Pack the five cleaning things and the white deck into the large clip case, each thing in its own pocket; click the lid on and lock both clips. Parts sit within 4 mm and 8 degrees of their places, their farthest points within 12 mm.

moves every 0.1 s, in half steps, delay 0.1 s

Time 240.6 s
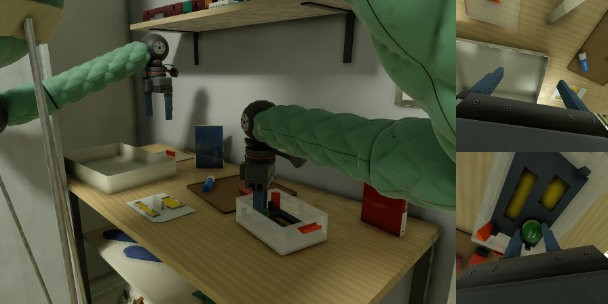C515 R517585423500600500473500404038e561521305 L441542520500600500568500427110e345529450

hold
R499508497
hold
hold
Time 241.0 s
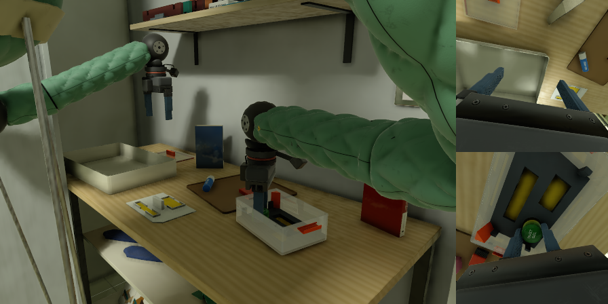C515 R518585423500600500473500404038e561521305 L441542520500600500568500427110e345529450

R499498497
R499490497
R502488496
R504492495
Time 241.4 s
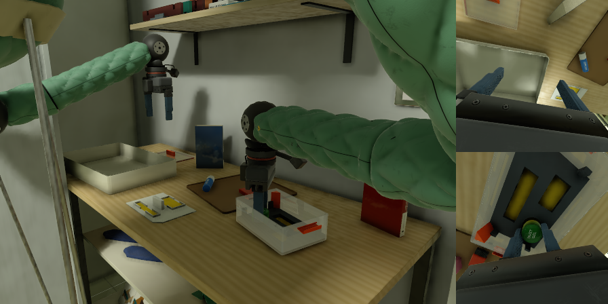C515 R517584423500600500473500404038e562520305 L442542521500600500568500427110e345529450

R502498495
R502500496
R501504498
R501506498
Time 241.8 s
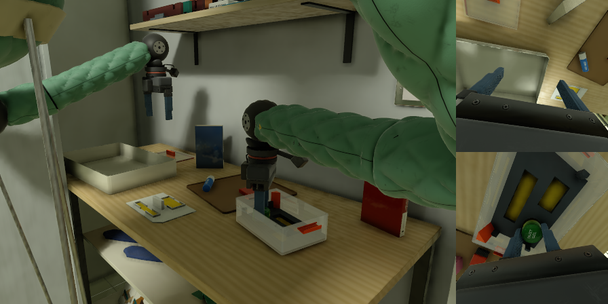C515 R518585423500600500473500404038e562520305 L441542520500600500568500427110e345529450

R499508497
R499510497
hold
hold
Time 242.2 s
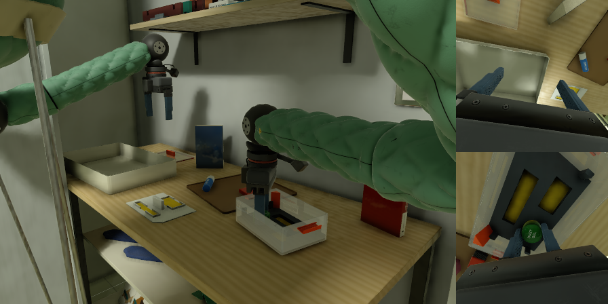C515 R518587423500600500473500404038e561521305 L441542520500600500568500427110e345529450

hold
R501498498500500500510
R501498498500500500506
hold
hold
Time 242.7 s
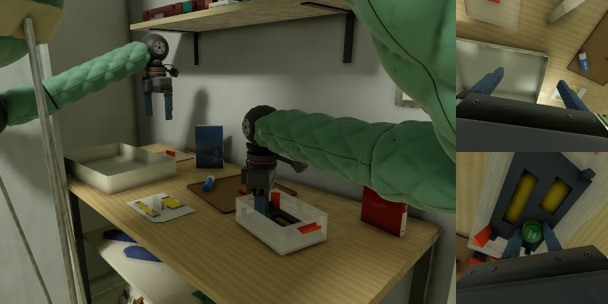C515 R518587423500600500473500404044e561521305 L441542520500600500568500427110e345529450

hold
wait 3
R499476497
R501452498e505494509
R501434507
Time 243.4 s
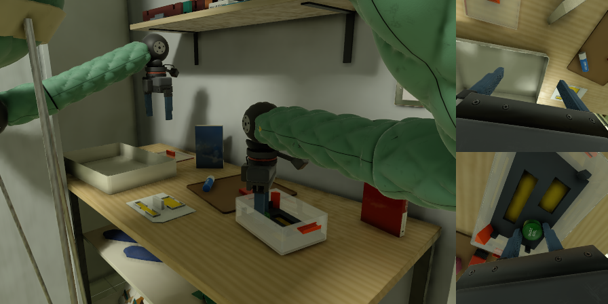C515 R518582423500600500473500404044e562520305 L441542520500600500568500427110e345529450

R500428520500502500500
R501446551500510500500
R504470583500520500476
R504490598500526500500
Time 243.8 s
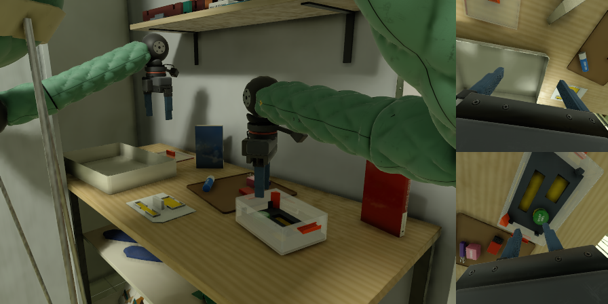C515 R519571434500600500465500406044e562518316 L441542520500600500568500427110e345529450

R504500596500528500500e457508590
R505502599500530500500e451506592
R505504595502530501500e454500591
R506502597503530499500e453496593
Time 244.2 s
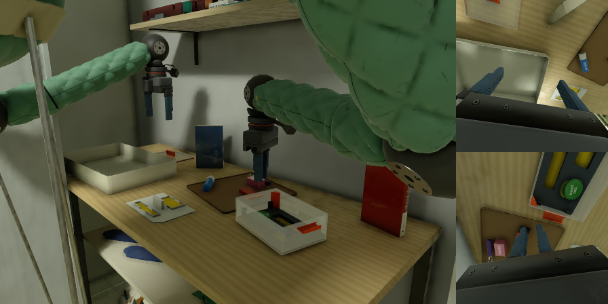C515 R520572457499600499445499416020e553519334 L441542521500600500568500427110e345529450

R504504596501530498500e450492596
R505502599501530498500e447486597
R504504596503530499500
R504506592503528499500
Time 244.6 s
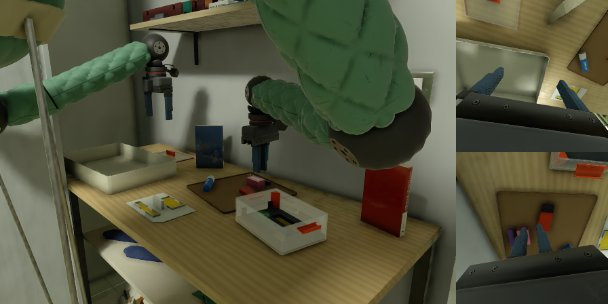C515 R521574479499600499428499431020e542517354 L441542521500600500568500427110e345529450

R507508582503524499500
R505512571503518499500
R504514554501510498500
R503518537
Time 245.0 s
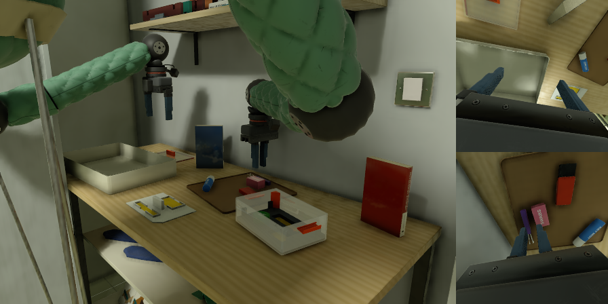C515 R522578496500600499419499442020e534511369 L441542520500600500568500427110e345529450

R501522518503502499500
R502512505
R500500500
hold
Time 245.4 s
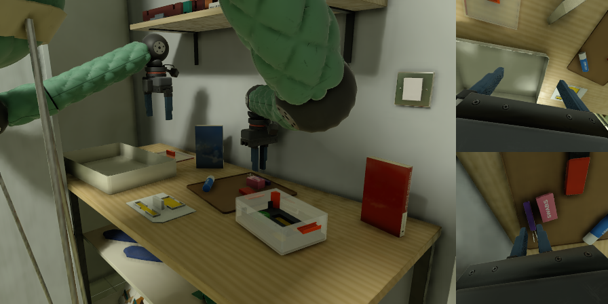C515 R523580498500600500418500442020e531510371 L441542520500600500568500427110e345529450

hold
hold
hold
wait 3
R499516497
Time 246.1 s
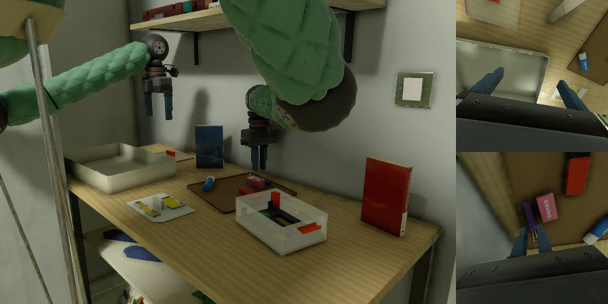C515 R523581498500600500418500442020e531510371 L441542520500600500568500427110e345529450

R498534499
R498534499
R501524498e471500520
R502510496
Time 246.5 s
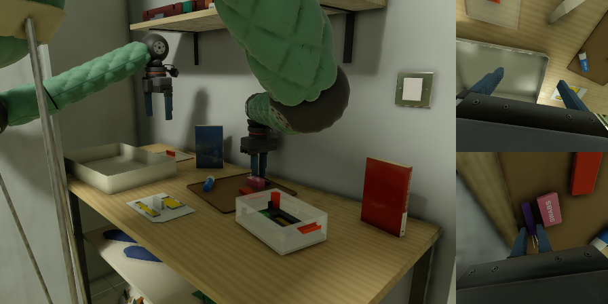C515 R523588498500600500418500442020e528511373 L441542521500600500568500427110e345529450

R498502495499500502500
hold
R499496497500500500490
hold
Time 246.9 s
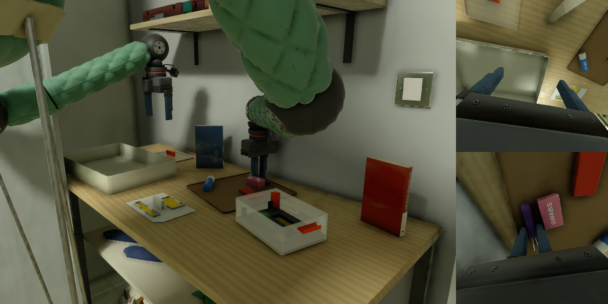C515 R522589498500600500418499442018e528512373 L441542520500600500568500427110e345529450

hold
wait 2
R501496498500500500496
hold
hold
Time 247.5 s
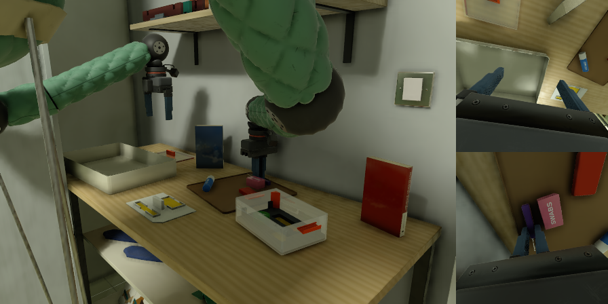C515 R523589498500600499418499442013e528511373 L441542520500600500568500427110e345529450

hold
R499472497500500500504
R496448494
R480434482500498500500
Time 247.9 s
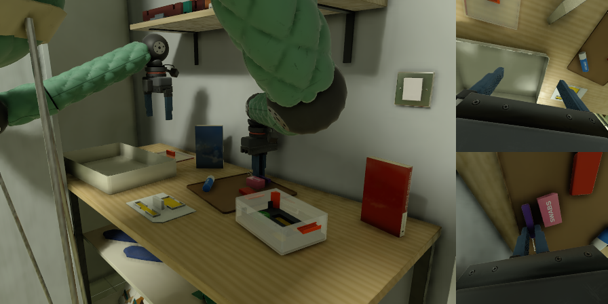C515 R522582498500600500418500442013e530511372 L441542521500600500568500427110e345529450

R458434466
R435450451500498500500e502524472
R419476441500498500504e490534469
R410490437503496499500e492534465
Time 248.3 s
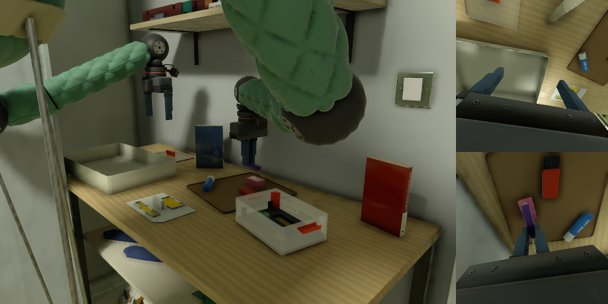C515 R507573487500600501420501441013e533516363 L441542520500600500568500427110e345529450

R413494436504496495504e510516469
R412498433507496494500e511512472
R414498437507496494500e503516475
R410498437507496494500e512504483
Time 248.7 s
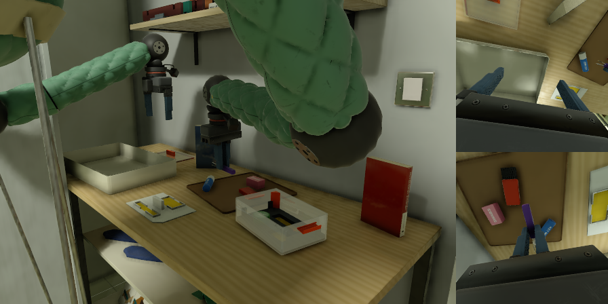C515 R487573473505600506422508438013e535521355 L441542520500600500568500427110e345529450

R412496438508498493500e509502489
R416496438510498493500e509498495
R413498436510496493500e508494501
R414496439508496493500e509484513
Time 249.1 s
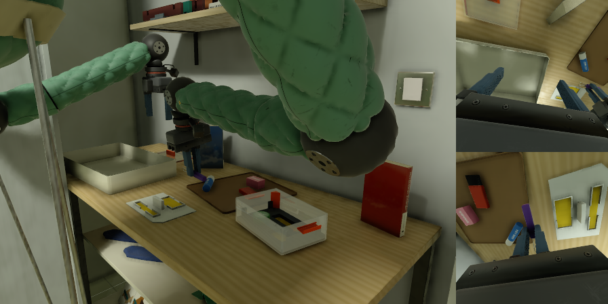C515 R471573462510599513423516438013e538521352 L441542520500600500568500427110e345529450

R414498439508496493500e502484519
R419504441508496493500e500482524
R428512445507498494500e497484527
R441524456503498497500
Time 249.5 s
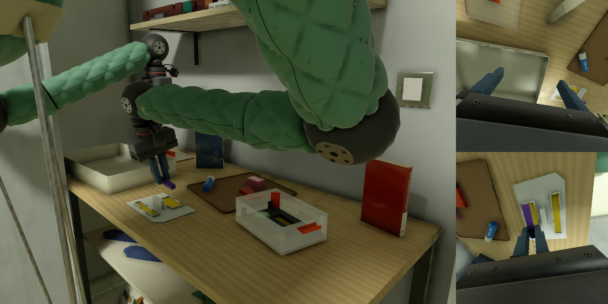C515 R453574449515597519426524437013e539517356 L441542520500600500568500427110e345529450

R452534465
R472536479
R488532488
R496518494
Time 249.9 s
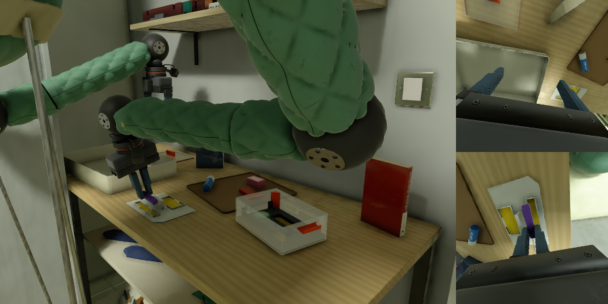C515 R446582445515597519427524436013e535521355 L441542520500600500568500427110e345529450

hold
R501498498
hold
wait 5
R501508498
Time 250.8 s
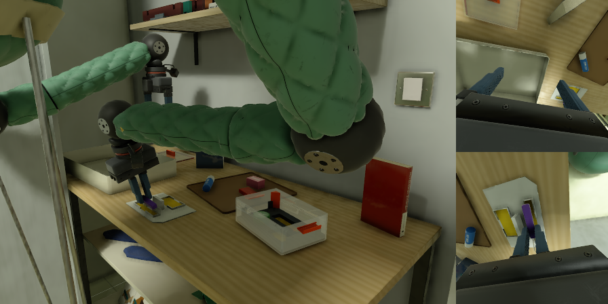C515 R446583445515597519427524436013e535521355 L441542520500600500568500427110e345529450

R503516499
R501514498
R499508497
R498504495
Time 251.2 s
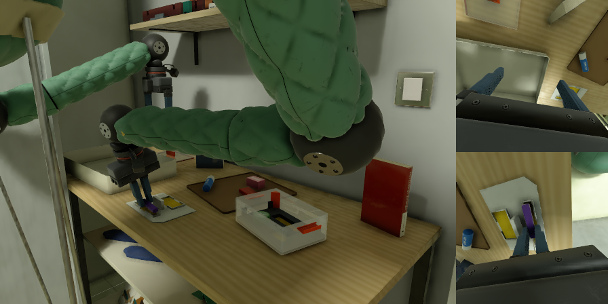C515 R446587445515597519427524437013e534522354 L441542520500600500568500427110e345529450

R500500491499500502500
R501500492490500508500
R502502496479500517500
R501504503476502520500
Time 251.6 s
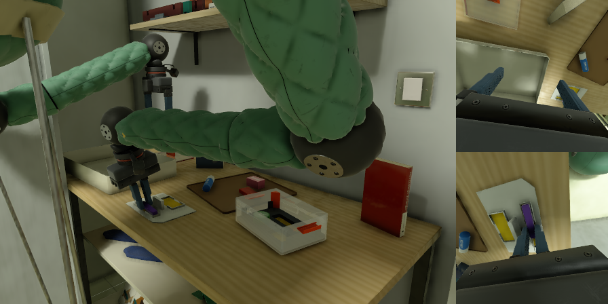C515 R446587444511598514426517435013e535522353 L441542520500600500568500427110e345529450

R499504502476500518500
R500502500486500511500
R500498500496500505500
hold
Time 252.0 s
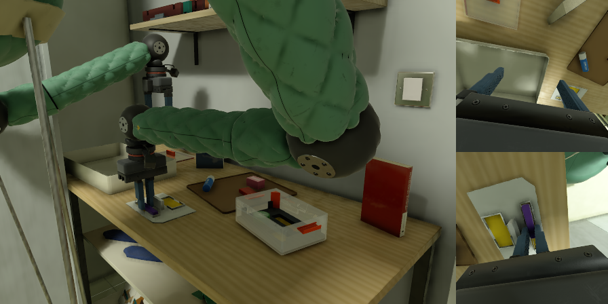C515 R446588444500600499424500435013e533522354 L441542521500600500568500427110e345529450

hold
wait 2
R501500498
hold
hold
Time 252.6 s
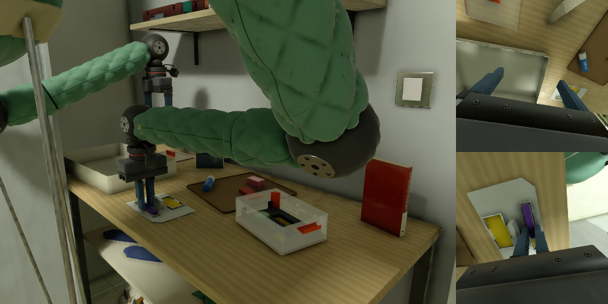C515 R446588445500600499424500435013e533522354 L441542520500600500568500427110e345529450

R501500498502500501510
R501500498502500501506
hold
hold
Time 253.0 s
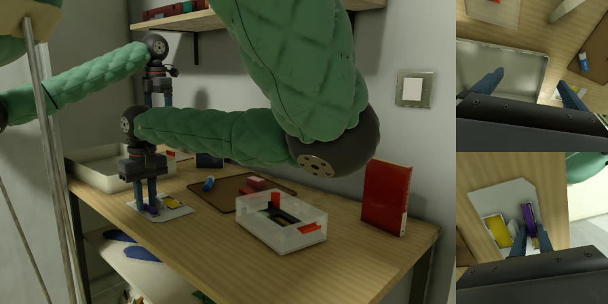C515 R447589445500600500424500435019e534522354 L441542521500600500568500427110e345529450

hold
hold
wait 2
R500474496
R504448500
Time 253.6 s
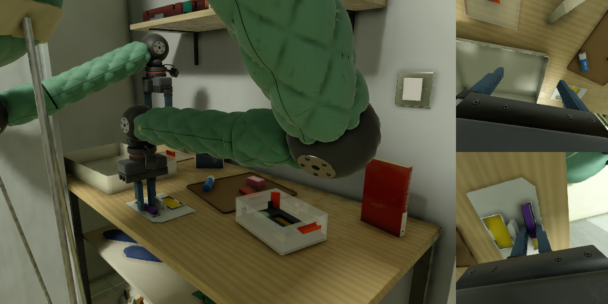C515 R447585445500600500424500435019e534522354 L441542520500600500568500427110e345529450

R521430512
R541426521500500500528
R567440537e531468514
R585466545e531470510
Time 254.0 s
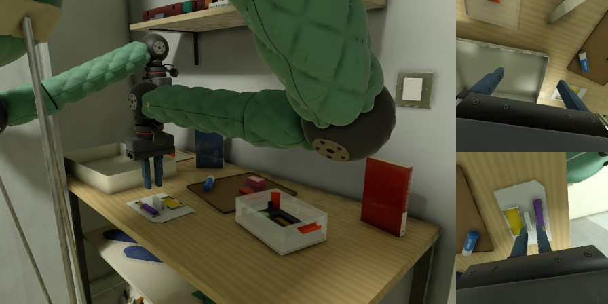C515 R458572451500600500424500435040e541516356 L441542520500600500568500427110e345529450

R595484552e530468511
R595490552e525468512
R595492552e523470513
R593494551500500500500e519472515
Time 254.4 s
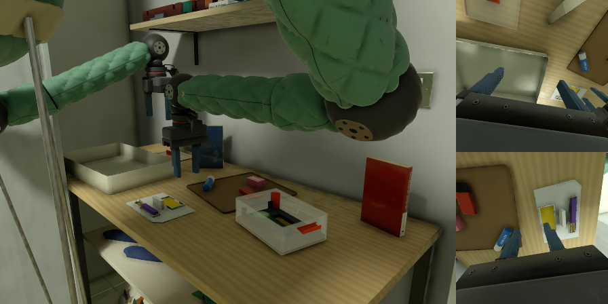C515 R476571461500600500424500435047e548509357 L442542521500600500568500427110e345529450

R595494552e516470518
R595492552e512470521
R598492555e510470522
R595496552e504474524
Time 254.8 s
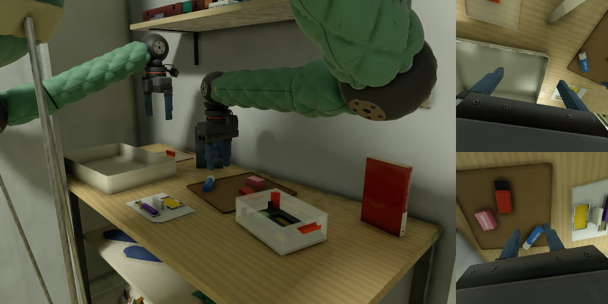C515 R500570475500600499424499435047e552503360 L441542520500600500568500427110e345529450

R590502549
R583510544
R568524535
R548534526
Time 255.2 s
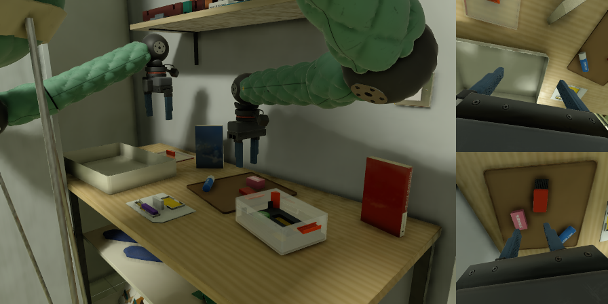C515 R515574484500600499424499435047e553498364 L441542520500600500568500427110e345529450

R526536514
R514534504
R503520499
R499504497
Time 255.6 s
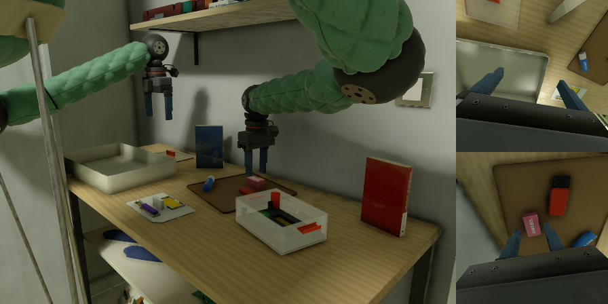C515 R519581486500600499424499435047e550499366 L441542520500600500568500427110e345529450

hold
R501496498500502500500
hold
R499498497
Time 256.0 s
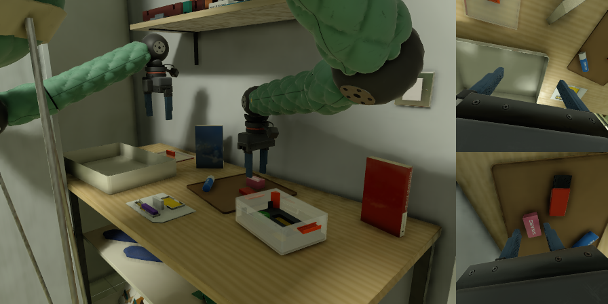C515 R519581486500600499424499435047e550499366 L441542520500600500568500427110e345529450

R497512497
R498524495
R498526495503502499500
R499520497
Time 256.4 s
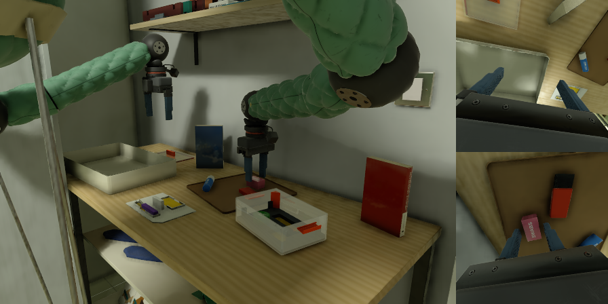C515 R519585486500600500423500436047e549501366 L441542520500600500568500427110e345529450

R499510497500500500500
hold
hold
R502496496500500500481
hold
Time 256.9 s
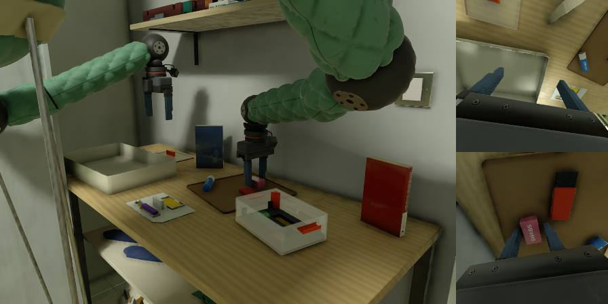C515 R519587486500600500423500436047e548501366 L441542520500600500568500427110e345529450

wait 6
R499496497
hold
hold
R500474496501500498496
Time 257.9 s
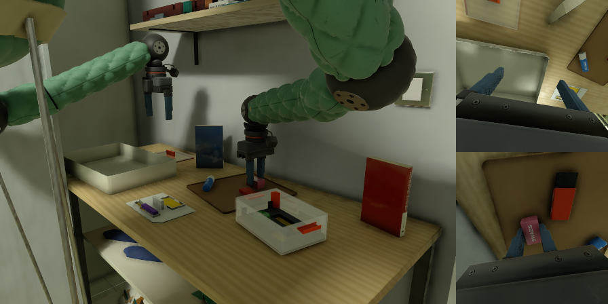C515 R519587486500600500423500436030e548501366 L441542520500600500568500427110e345529450

R500450489
R502434470502502501500e526492481
R504432447499506502500
R509446423499506502500
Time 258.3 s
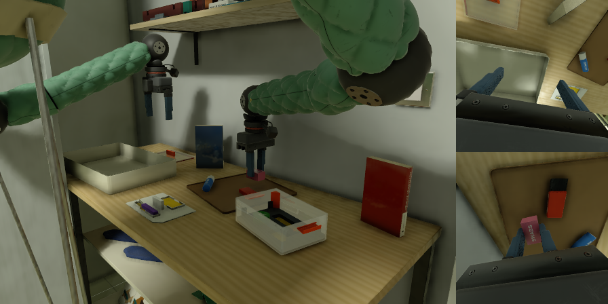C515 R519577482500600501423501437030e556499359 L441542521500600500568500427110e345529450

R512462406499506502500
R511480398495508502500
R510488390492508503500
R508494391491506505500
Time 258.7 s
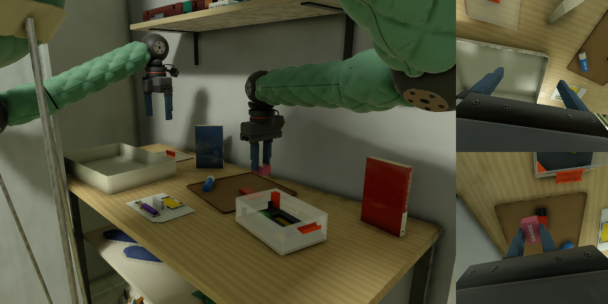C515 R522569462500600499419499441030e567500342 L441542520500600500568500427110e345529450

R509494388489508504500
R510492390489508504500e525510426
R510494390489506506500
R510496390489506506500
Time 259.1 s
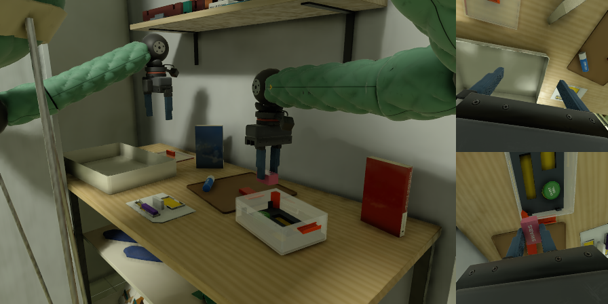C515 R524568438496600492416493446030e574502323 L441542520500600500568500427110e345529450

R509498392491508505500
R509510399491506505500
R507520411491504505500
R506534433
